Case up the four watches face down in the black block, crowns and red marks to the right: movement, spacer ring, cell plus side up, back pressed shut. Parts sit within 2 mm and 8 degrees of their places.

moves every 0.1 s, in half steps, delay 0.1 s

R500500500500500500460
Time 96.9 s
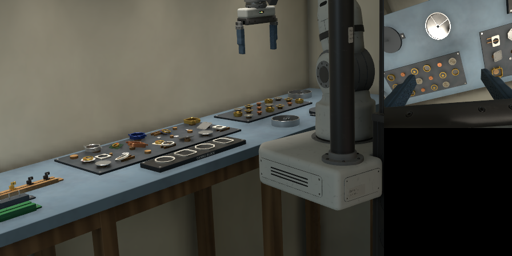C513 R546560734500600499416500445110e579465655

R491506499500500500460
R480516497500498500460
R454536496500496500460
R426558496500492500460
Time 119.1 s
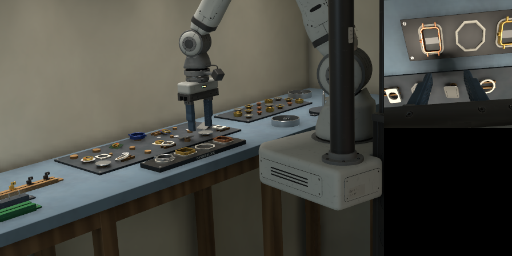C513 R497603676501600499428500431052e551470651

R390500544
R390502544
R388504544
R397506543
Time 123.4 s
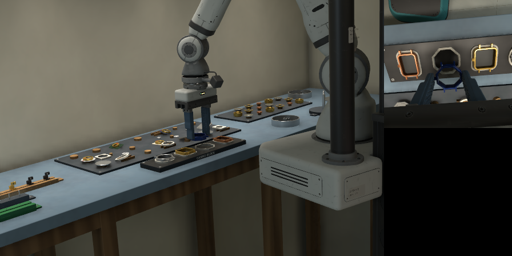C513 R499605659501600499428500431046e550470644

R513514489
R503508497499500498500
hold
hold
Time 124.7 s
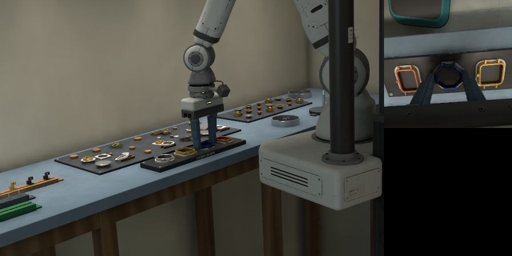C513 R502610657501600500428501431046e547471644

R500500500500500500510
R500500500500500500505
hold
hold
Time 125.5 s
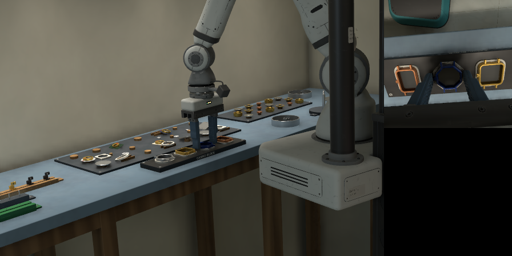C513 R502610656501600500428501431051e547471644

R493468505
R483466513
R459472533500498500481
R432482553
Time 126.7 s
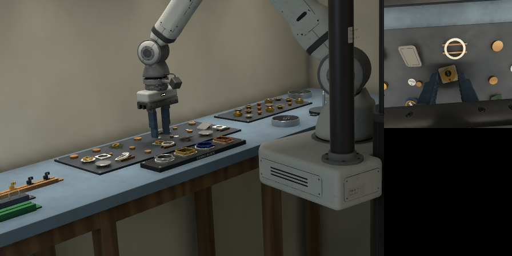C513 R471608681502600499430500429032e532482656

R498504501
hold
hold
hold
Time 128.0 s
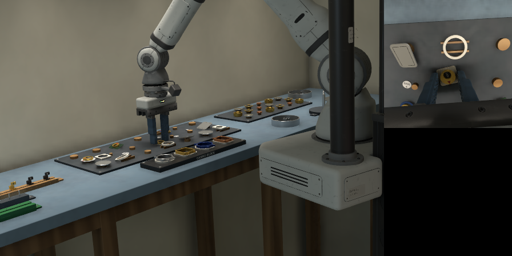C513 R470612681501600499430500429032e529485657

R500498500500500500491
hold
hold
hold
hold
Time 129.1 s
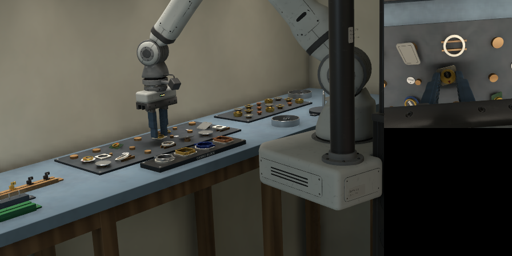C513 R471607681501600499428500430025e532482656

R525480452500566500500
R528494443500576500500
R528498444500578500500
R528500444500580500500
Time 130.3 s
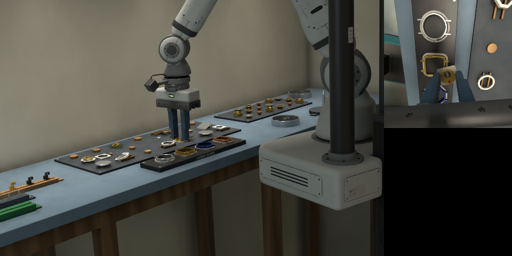C513 R487603649500600500426500568025e544472640

R510514481498528501500
R505510490498512501500
R500506496500504500500
hold
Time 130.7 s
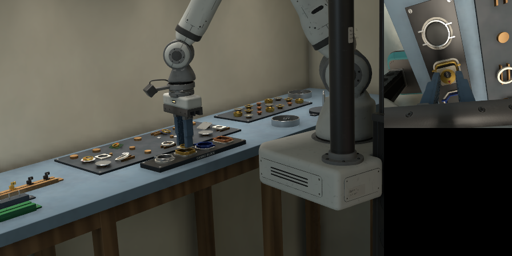C513 R489606644501600499444501583025e544472638

hold
R501500502
hold
hold
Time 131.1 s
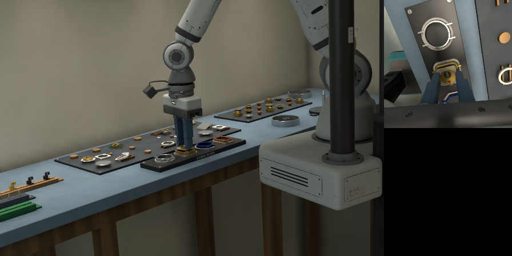C513 R489607644501600500444501583025e543472638

R502504499
R502508499
R500508500500498500500
R500506500
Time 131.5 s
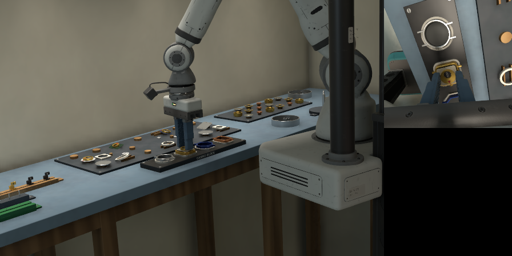C513 R489608644501600500444501583025e543473638

hold
R500502500
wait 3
R500500500500500500505
hold
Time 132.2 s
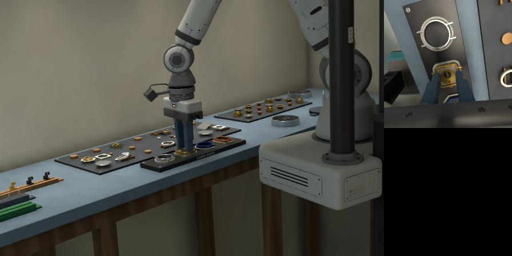C513 R489608644501600500443501582025e542473638

hold
hold
R502494499
R502482499
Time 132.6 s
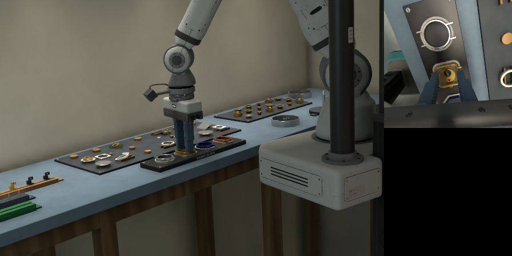C513 R489608644501600500443501582030e542473638

R493474505502496499500
R478474515504490499500
R449480530506476493496
R416488549509460490500
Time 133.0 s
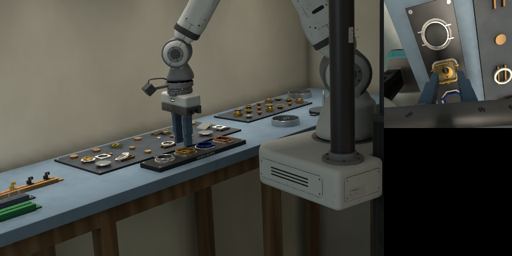C513 R487604645501600501441500581030e544472638

R394494564510450488500
R385498569511446485500
R387500568511446483500
R387504568510446481500
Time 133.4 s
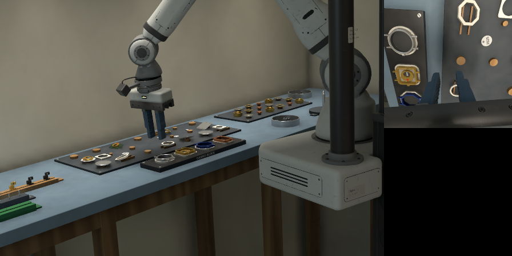C513 R468603657508599509418502558026e530480642

R395512567508450482500
R406518563506456483500
R429522550506466487500
R453522535503476492500
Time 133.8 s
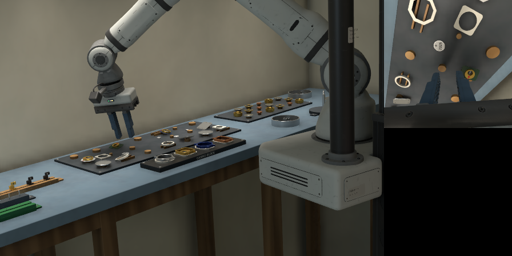C513 R446605671517597518404512526026e513496647

R475518520502486495500
R491510510
hold
hold
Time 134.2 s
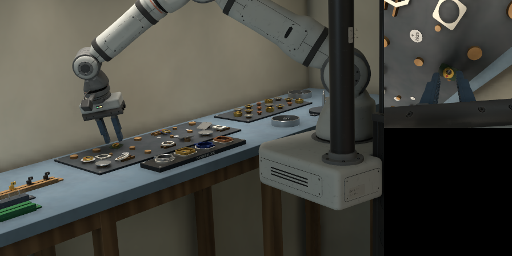C513 R440609676520596521402517515026e507504649

R501500497
hold
hold
hold
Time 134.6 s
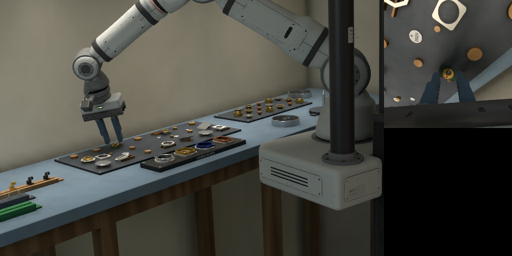C513 R440609676519596522402516515026e507504648

R501506502
R501512504
R503514503
R503510501
R503506501
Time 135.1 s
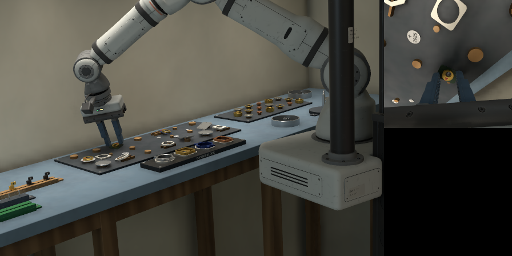C513 R440611677519596521402516515026e507505649

hold
hold
R500500500501500502491
hold
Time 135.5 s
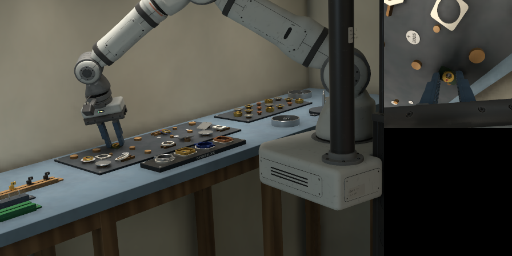C513 R440611677519596522402516515026e507505649

hold
hold
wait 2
R499484496
R497468493
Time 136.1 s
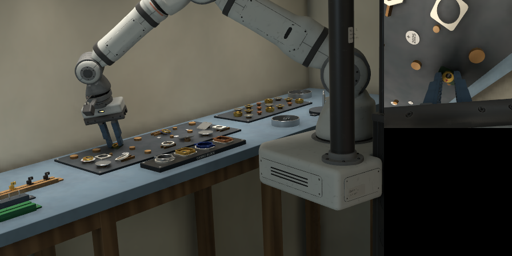C513 R440611677518596522402515515019e507505649

R508458488498500501500
R527460488496502501500
R564470489495504504500
R596482489492506507500
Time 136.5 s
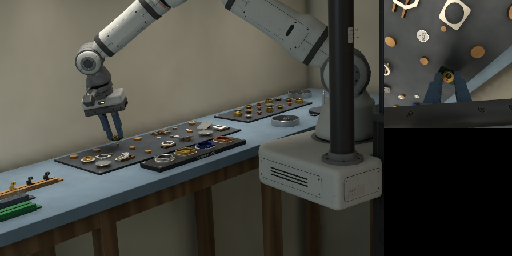C513 R442605675518596521402515515019e510500648

R614492489491506510500
R616496490491506510500
R616500490490506508500
R617500492490508508500
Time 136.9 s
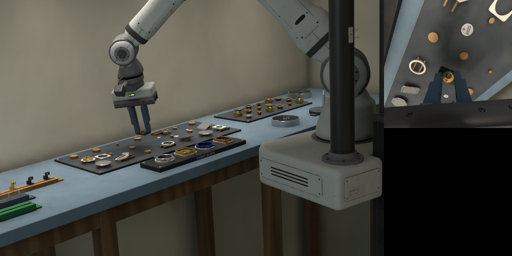C513 R463602672512598515402509518019e526484648

R617500492490508508500
R616500490492508507500
R616502490491506505500
R614506491489506506500
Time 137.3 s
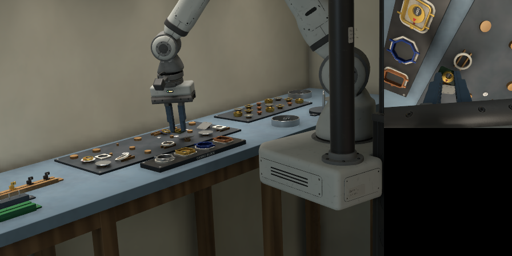C513 R487602670507599508403505523019e542474647

R604510493489506506500
R590514494493506505500
R564516495495504504500
R542514497
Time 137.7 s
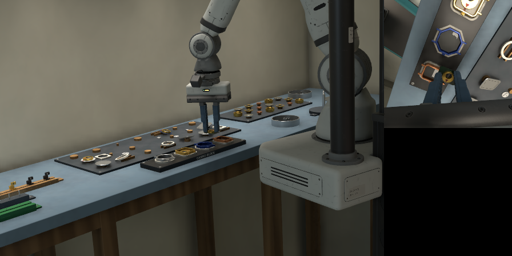C513 R509604669502600501404501527019e556468647

R519510499498502501500
R504506500
hold
hold
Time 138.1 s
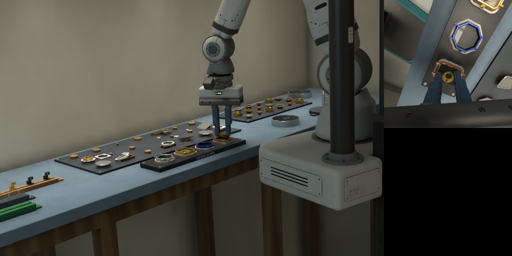C513 R514606668501600500404501529019e557468648

R500500500
hold
hold
R500504500
R500508500
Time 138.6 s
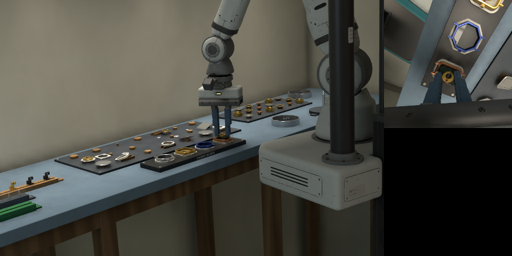C513 R514607668501600500404501529019e557468648

R500508500
R502506499
R502504499
hold
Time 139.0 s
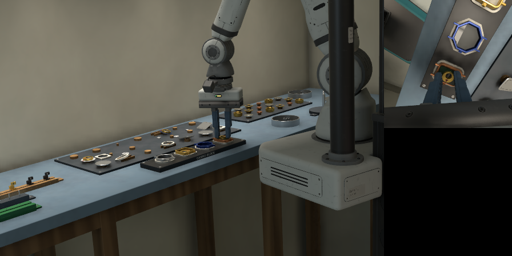C513 R514608668501600500404501529019e556468648

hold
R500500500
hold
hold
R500500500500500500505
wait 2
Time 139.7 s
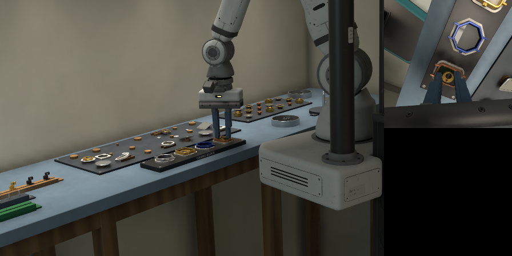C513 R514608668501600500404501529019e555468649

hold
R500494500
R500482500
R495474504501496502500
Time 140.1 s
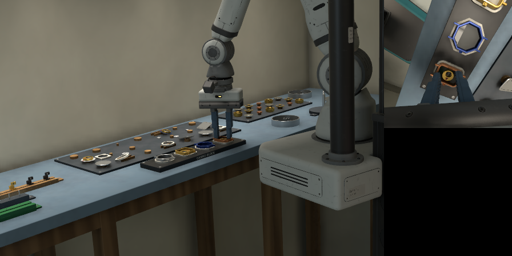C513 R514608668501600500404501529024e556468648

R486472514499486503500
R469478531500466506509
R450488553502442510500
R436494567504424511500
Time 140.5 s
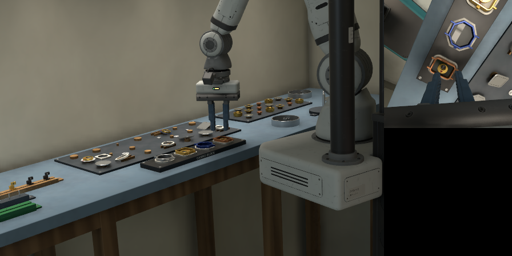C513 R511603671499600499402499518026e559467648

R429498572507420512500
R428498570508420514500
R430498569509420514500
R431500571512420515500
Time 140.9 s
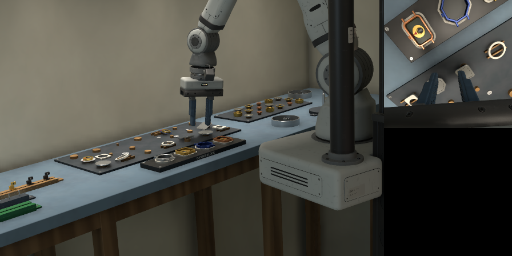C513 R497602685490599499407490464033e553471655

R430504569514420514500
R431510567516424513500
R435516561515432511500
R447520548512446510500
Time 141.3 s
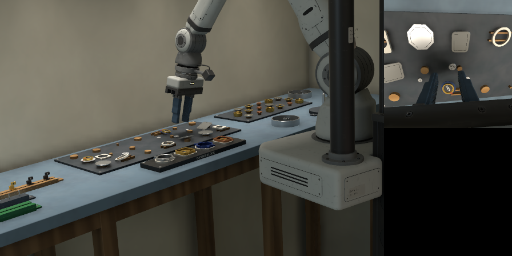C513 R483603700480598499442488420033e546476663

R464522530509464507500
R480518516506480504500
R489510506
R496504501501498502500
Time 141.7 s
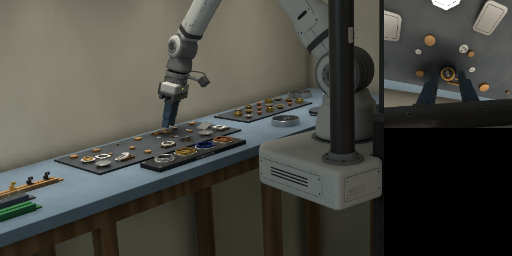C513 R475608707475597499467491406033e540482669

hold
hold
hold
R499506498
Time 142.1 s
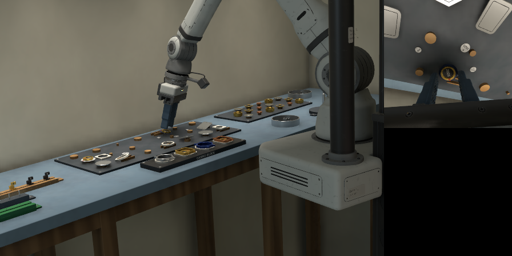C513 R474608707475597499468491406033e539482670

R497512499500498500500
R497514499
R498510501
R500506500499500503500
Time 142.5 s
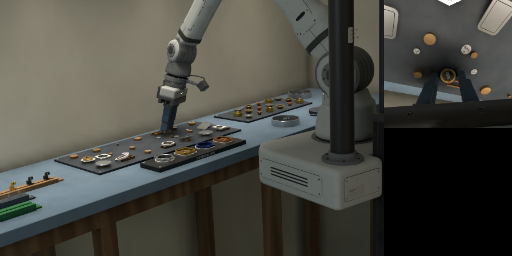C513 R474610707475597499469491405033e538483670

hold
hold
hold
R499500498500498500491
hold
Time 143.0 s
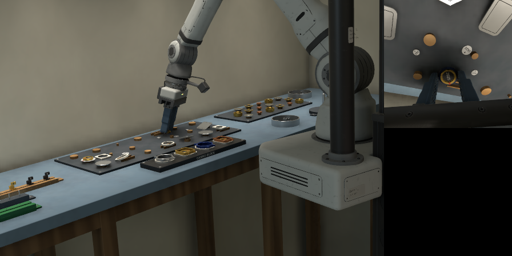C513 R474611707474596498469490405033e538484671

hold
hold
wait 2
R504484500
R510468498500502500500
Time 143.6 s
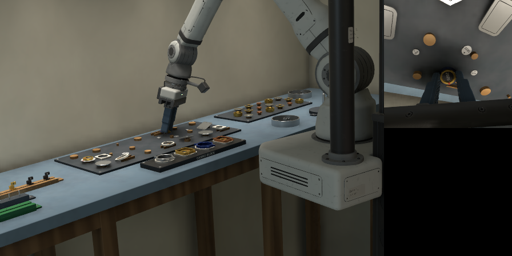C513 R474611707474596498470490405026e538484671

R513458489499512498500
R513462472494524496500
R508472441489546493500
R504484415484566491500
